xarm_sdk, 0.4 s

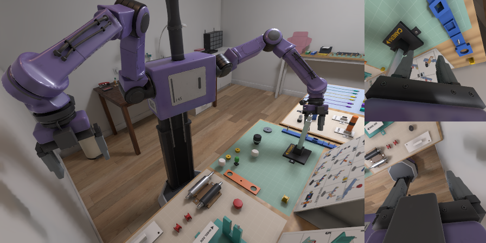R 400 -471 397, 0 0 -100, 0 -100 0, 94. L 478 523 116, 33 -26 -91, 59 81 -1, 51. Base. Camera 798 -387 682, -76 38 -53, 50 86 -10
right.set_servo_cartesian([399.5, -471.1, 397.1, 180.0, 0.0, 0.0])
right.set_gripper_position(850)
left.set_servo_cartesian([478.1, 523.1, 116.5, -179.1, 25.0, 144.3])
left.set_gripper_position(465)
base.move(0.0, 0.0, 0.0)

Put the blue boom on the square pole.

right.set_servo_cartesian([399.6, -471.2, 397.0, 180.0, 0.0, 0.0])
left.set_servo_cartesian([475.6, 573.3, 82.6, -179.8, 5.4, 182.8])
base.move(-0.1, 0.0, 0.0)
